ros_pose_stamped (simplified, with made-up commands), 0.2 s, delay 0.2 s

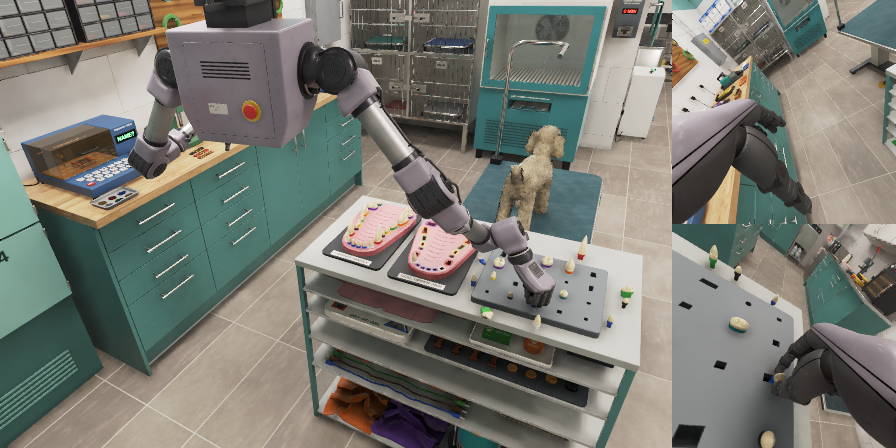R 146 -730 37, 1 2 -100, -44 -90 -2, 2, tips 15 33 125, 21 58 126, 5 43 74, -11 40 66, -27 38 59. L 445 380 298, 0 0 -100, -100 0 0, 96, tips 15 12 123, 26 -105 124, 5 -106 125, -16 -106 122, -40 -102 103. Base. Camera -958 -610 922, 79 33 -52, 36 -93 -5
right_pose: {position: {x: 0.1464, y: -0.7295, z: 0.0370}, orientation: {x: -0.974, y: 0.224, z: -0.001, w: 0.011}}
right_gripper: {position: 0.0022}
right_thumb: {thumb_x: 0.0149, thumb_y: 0.0334, thumb_z: 0.1251}
right_index: {index_x: 0.0214, index_y: 0.0581, index_z: 0.1259}
right_middle: {middle_x: 0.0050, middle_y: 0.0433, middle_z: 0.0739}
right_ring: {ring_x: -0.0113, ring_y: 0.0400, ring_z: 0.0659}
right_little: {little_x: -0.0271, little_y: 0.0378, little_z: 0.0590}
left_pose: {position: {x: 0.4446, y: 0.3800, z: 0.2976}, orientation: {x: -0.707, y: 0.707, z: 0.000, w: 0.000}}
left_gripper: {position: 0.0960}
left_thumb: {thumb_x: 0.0150, thumb_y: 0.0120, thumb_z: 0.1231}
left_index: {index_x: 0.0259, index_y: -0.1054, index_z: 0.1244}
left_middle: {middle_x: 0.0050, middle_y: -0.1062, middle_z: 0.1253}
left_ring: {ring_x: -0.0161, ring_y: -0.1063, ring_z: 0.1217}
left_little: {little_x: -0.0397, little_y: -0.1020, little_z: 0.1032}
base: {forward: 0.0000, left: 0.0000, turn_left: 0.000}

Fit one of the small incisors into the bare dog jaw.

right_pose: {position: {x: 0.1463, y: -0.7296, z: 0.0527}, orientation: {x: -0.974, y: 0.224, z: -0.001, w: 0.012}}
right_gripper: {position: 0.0001}
right_thumb: {thumb_x: 0.0169, thumb_y: 0.0507, thumb_z: 0.1186}
right_index: {index_x: 0.0203, index_y: 0.0430, index_z: 0.1192}
right_middle: {middle_x: 0.0050, middle_y: 0.0433, middle_z: 0.0709}
right_ring: {ring_x: -0.0113, ring_y: 0.0400, ring_z: 0.0629}
right_little: {little_x: -0.0271, little_y: 0.0378, little_z: 0.0560}
left_pose: {position: {x: 0.4446, y: 0.3803, z: 0.2977}, orientation: {x: -0.707, y: 0.707, z: 0.000, w: 0.000}}
